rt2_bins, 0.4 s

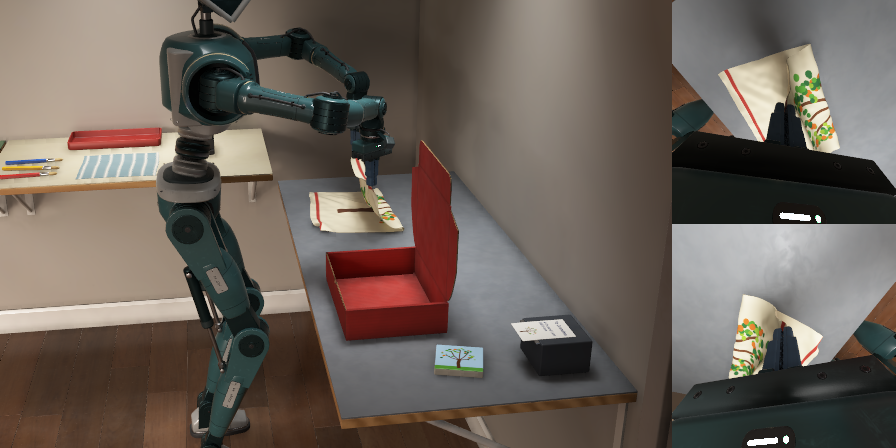R 455 -145 163, 0 0 -100, -82 -58 0, 2. L 461 147 162, 0 0 -100, 81 -58 0, 3. Base. Camera 35 -2467 996, 13 92 -38, 99 -14 -1

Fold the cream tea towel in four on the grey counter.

0 72 146 87 128 128 128 254 84 151 86 128 128 128 255 128 128 128
